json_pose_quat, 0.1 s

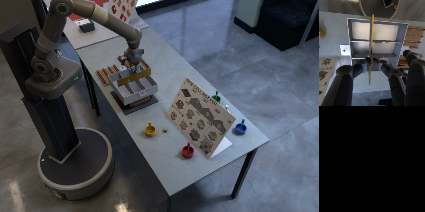R 416 336 1068, -11 6 -99, -86 49 13, 0, tips 0 -12 176, 30 94 176, 0 8 178, -30 95 176. Base. Camera 1242 -777 2199, -34 60 -73, 87 50 0
{"arm": {"position": [0.416, 0.336, 1.068], "rotation": [0.034, 0.504, -0.861, -0.056], "gripper": 0.000, "thumb": [0.000, -0.012, 0.176], "index": [0.030, 0.094, 0.176], "middle": [0.000, 0.008, 0.178], "ring": [-0.030, 0.095, 0.176]}, "base": [0.000, 0.000, 0.000]}

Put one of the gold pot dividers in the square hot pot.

{"arm": {"position": [0.416, 0.337, 1.051], "rotation": [0.033, 0.502, -0.863, -0.054], "thumb": [0.000, -0.002, 0.171], "middle": [0.000, -0.009, 0.170]}}
